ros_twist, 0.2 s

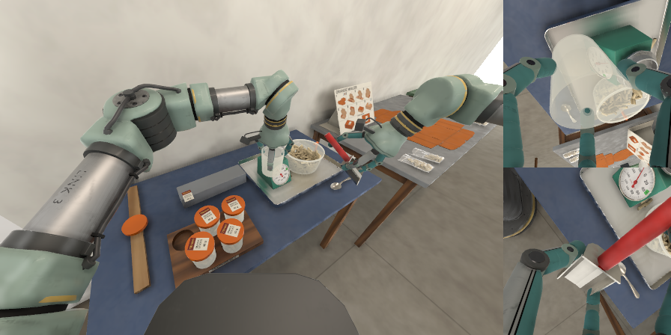R 504 -292 1046, 18 43 -88, 86 -50 -7, 89, tips 0 -11 147, 68 41 144, -54 42 145. L 578 -74 1021, 27 -5 -96, 64 75 14, 71, tips 0 43 147, 39 -22 147, -38 -22 146. Base. Head 0 40. Camera 111 -3 1368, 76 0 -65, 0 -100 0

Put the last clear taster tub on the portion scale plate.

right_twist: {linear: {x: 0.000, y: 0.000, z: 0.000}, angular: {x: 0.00, y: 0.00, z: 0.00}}
right_gripper: {position: 0.074}
right_thumb: {thumb_x: 0.000, thumb_y: 0.000, thumb_z: 0.000}
right_index: {index_x: 0.000, index_y: 0.000, index_z: 0.000}
right_middle: {middle_x: 0.000, middle_y: 0.000, middle_z: 0.000}
left_twist: {linear: {x: -0.004, y: -0.017, z: 0.005}, angular: {x: 0.00, y: 0.00, z: 0.00}}
left_gripper: {position: 0.057}
left_thumb: {thumb_x: 0.000, thumb_y: 0.000, thumb_z: 0.000}
left_index: {index_x: 0.000, index_y: 0.000, index_z: 0.000}
left_middle: {middle_x: 0.000, middle_y: 0.000, middle_z: 0.000}
cmd_vel: {linear: {x: 0.000, y: 0.000}, angular: {z: 0.00}}
head: {pan: 0.00, tilt: 0.00}
